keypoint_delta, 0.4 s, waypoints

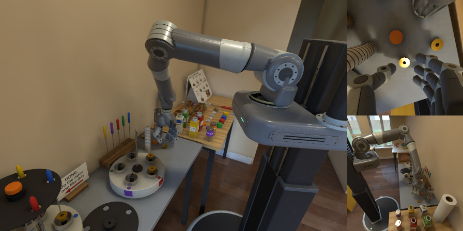R -17 616 941, 0 100 -1, 82 0 58, 42, tips 0 -34 176, 30 32 178, 0 32 178, -30 31 178. Base. Camera 677, 2 44 90, 100 -5 0

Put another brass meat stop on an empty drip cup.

R499536501503499503496499498t500500500i500500500m500500500r500500500
